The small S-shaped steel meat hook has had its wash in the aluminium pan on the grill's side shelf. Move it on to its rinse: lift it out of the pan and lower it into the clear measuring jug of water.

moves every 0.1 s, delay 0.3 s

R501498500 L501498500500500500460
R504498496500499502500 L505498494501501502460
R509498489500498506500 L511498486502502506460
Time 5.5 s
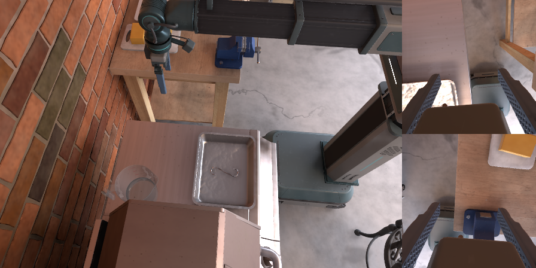C564 R481676466500600499509500600080e506613465 L473676381500600500509500600080e498613380

R516496481499497509500 L518496476503504510500
R521495475499495512500 L523495469503506513460
R522494472499495513500 L526493465504506514500
R523493471499495514500 L527492465504506515500
R523491471499494514500 L527490466504506515500
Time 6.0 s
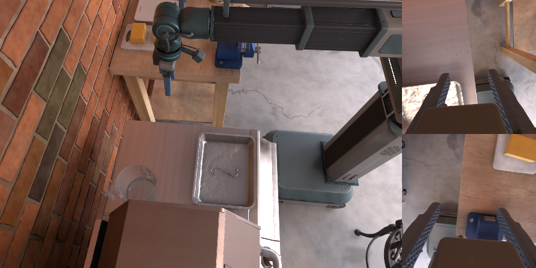C564 R485676460491600499505502600080e514613461 L478676374490599503514498599046e506613374

R523490470499494514500 L528488467504506515500
R523488469499495514500 L529486467504506514500
R524487469498495514500 L530485467504506514500
R526486469498495514500 L531484468504506514500
R526485469499494514500 L532482469504506515500
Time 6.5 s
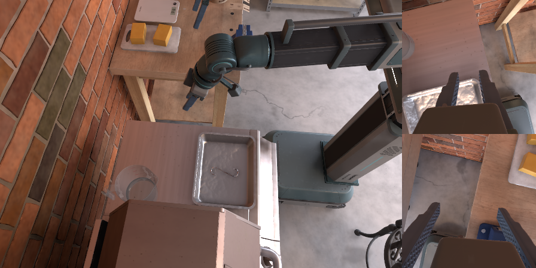C564 R496672445467594495495503600080e540613450 L492671356465593513526496596027e535613353

R527483468499494514500 L533481469504506515500
R528482468499495514500 L534480469503506514500
R528482469499495513500 L534479471503506514500
R526482471499495512500 L532479474503505513500
R521485477499496510500 L527483479503504510500
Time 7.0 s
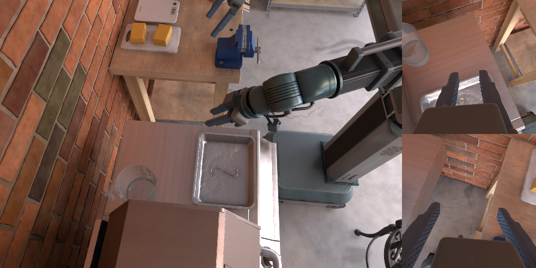C564 R510665428445583489484502599080e567613439 L508663339445579525538497593027e563613334

R516488483499497507500 L521487484502503507500
R510492490499498504500 L513491491501502504500
R505496496 L505495497500501502500
hold
hold
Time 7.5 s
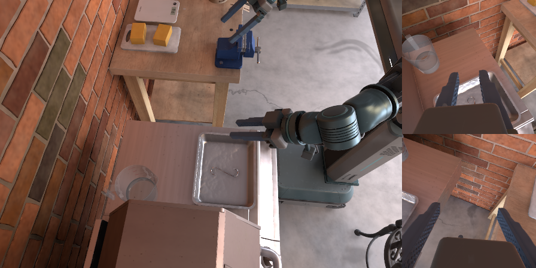C564 R521658415432571484477500597080e587613431 L522655327433566534545500589027e584613320

hold
hold
L502499501
R502499501
L502499501
R502499501
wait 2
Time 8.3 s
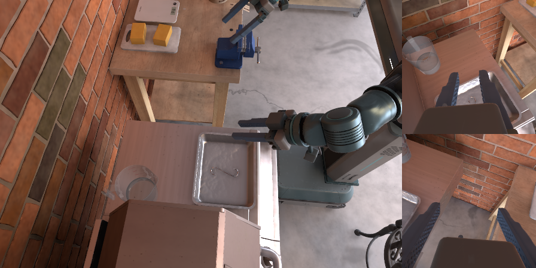C564 R521657414431571484477500597080e588613431 L523654327433566534546500589027e585613319

L501499501
R501501501e501503501 L501501501e500503500
R501505501e501507501 L501505501e500507500
R501509501e500511500 L501509501e500511499
R501513501e500515500 L501513501e500515499
R501517501e500519500 L501517501e500519499
R501521500e499521500 L501521500e499521500
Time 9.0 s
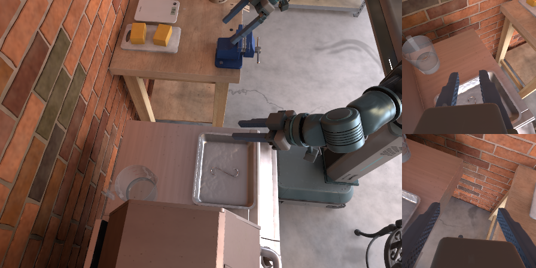C564 R521658415431571484477500597080e589614431 L523655327433566534546500589027e585614319

R501524500e498522499 L501524500e499522500
R501527500e497523499 L501527500e498523500
R501527501e497523499 L501527501e497523501
R501525501e499522500 L501525501e499522500
R501524501e499522500 L501524501e499522500
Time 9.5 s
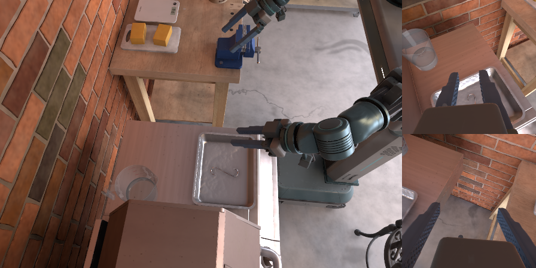C564 R521669415432571484477500597080e589624431 L523665327433566534546500589027e585624319

R501524501e500522500 L501523500e500522500
R501525501e499522500 L501525500e499522500
R501525500e499522500 L501525501e499522500
R501525500e499522500 L501524501e499522500
R501525500e499523500 L501524501e500523500
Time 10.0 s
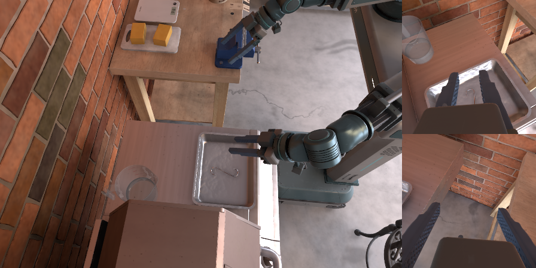C564 R521683415432572484477500597080e588639431 L523680327434567534546500589027e585639319

R501524501e499522500 L501524500e499522500
R501525501e500522500 L501525500e499522500
R501525501e499522500 L501525500e499522500
R501525500e499522500 L501525501e500522500
R501525500e500522500 L501524501e500522500
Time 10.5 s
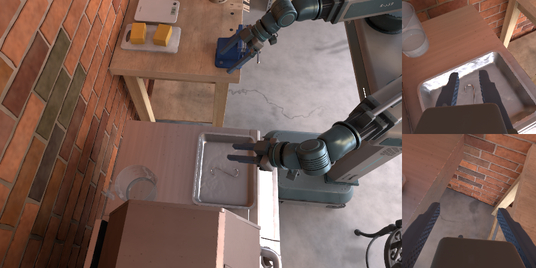C564 R521694415433572484477500597080e588649431 L523691327434567534546500589027e585649319

R501525501e500523500 L501524501e500523500
R501524501e500523500 L501524500e500523500
R501523501e500522500 L501523500e500522499
R501524500e500522500 L501524501e500522500
R501525500e499522500 L501525501e499522500
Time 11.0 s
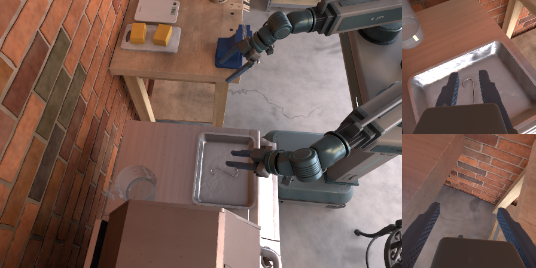C564 R521707415433572484477500597080e588661431 L523704327434567534546500589027e585661319

R500524501e499522500 L501524501e499522500
R501524501e499522500 L501524500e499522499
R501524500e500522500 L501524500e500522499
R501525500e499522500 L501525500e499522500
R500524501e499522500 L501524501e499522500
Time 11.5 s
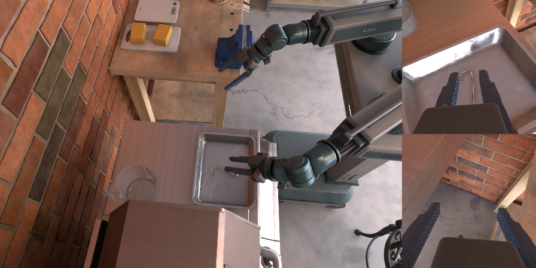C564 R521720415432572484477500597080e588676431 L523717327434567534546500589027e585676319

R501522501e501522501 L501521501e500522499
R501518500e504522501 L501517501e502522499
R501513500e503517500 L501513500e501517499
R501507501e501510500 L500508500e500510499
R501502501e501504500 Le499504499
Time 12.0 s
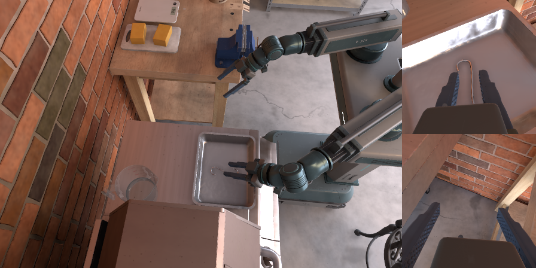C564 R521733415432571484477500597080e588689431 L523729327433566534546500589027e585689319

Re500501500 L501499501
hold
hold
L501500501
L500503502500500498500
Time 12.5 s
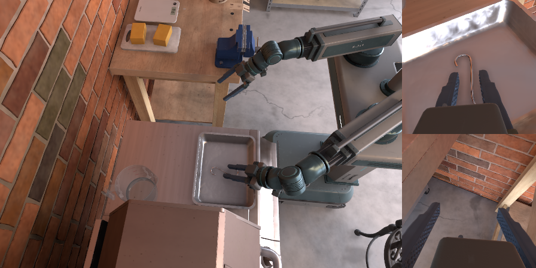C564 R522736415431571484477500597080e589691431 L523733327433566534546500589027e585691319

L499505502499500496500
L499507503498500496500
L500507503498500496492
L500506502498500496500
L500505501498500497500
L501504501499500498500
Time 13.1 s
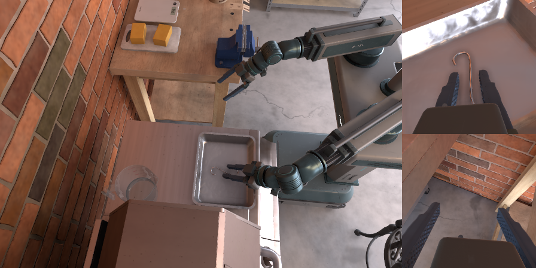C564 R521736415431571484477500597080e589691431 L522735328437570533546500589027e583691321

L501502501499500499500
hold
L501500500500500500500
L501500500500500500480
hold
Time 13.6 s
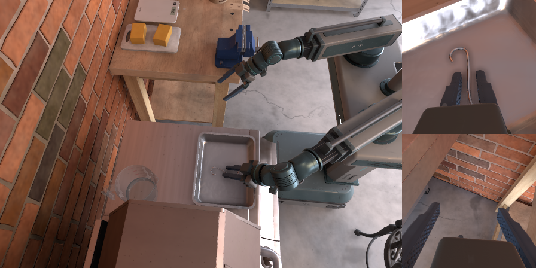C564 R521736415431571484477500597080e589691431 L522738328440574531546500589019e581691321

hold
hold
hold
hold
L501498501
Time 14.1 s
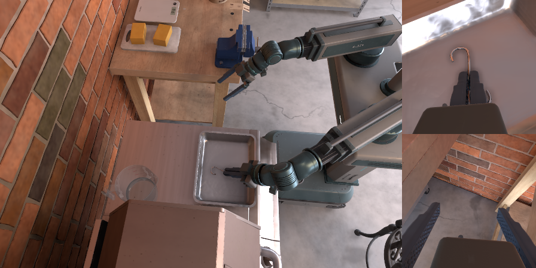C564 R522736415431571484477500597080e589691431 L522738328440574531546500589003e581691321

R500495500e500497500 L501495501e500497500
R501490500e500491500 L500490501e500491500
R501484501e501486500 L500484501e499486500
R501480501e500482500 L501480500e500482500
R501476500e501479500 L501476500e501479499
R501472500e503478501 L501472500e502478499
R501470501e503477501 L501470501e503477499
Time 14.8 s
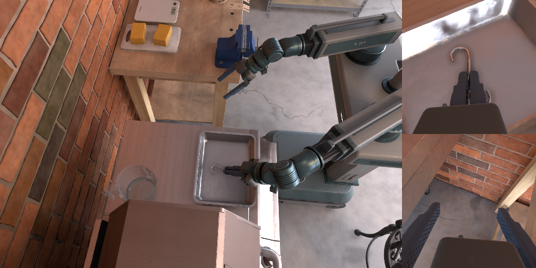C564 R521731415431571484477500597080e589688431 L522733328440574531546500589003e581688322

R501471501e502478501 L501471501e502478499
R501472500e502478500 L501472500e501478499
R500473500e500478500 L501473500e501478500
R500472501e501478501 L501472500e501478500
R501472501e501478501 L501472501e501478500
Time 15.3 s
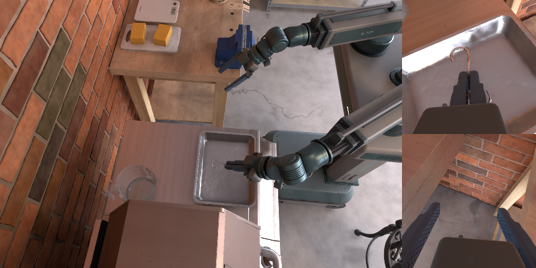C564 R522717415430570483477500597080e590673431 L522719328439573532546500589003e582673321

R501472501e501478500 L501472501e500478500
R501473500e501478500 L501473501e500478500
R501473500e501478500 L501473500e500478500
R501473500e501478500 L501473500e500478500
R501473501e500477500 L501473500e500477500
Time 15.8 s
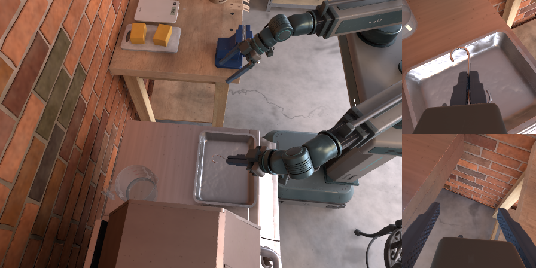C564 R521706415430569483477500597080e590663431 L522708328439572532546500589003e582663321

R501472501e501478501 L501472501e500478500
R501473501e501478500 L500473501e500478500
R501473500e501478500 L501473501e500478500
R501473500e500477500 L501473500e500477500
R501472501e501477500 L501472500e501477500
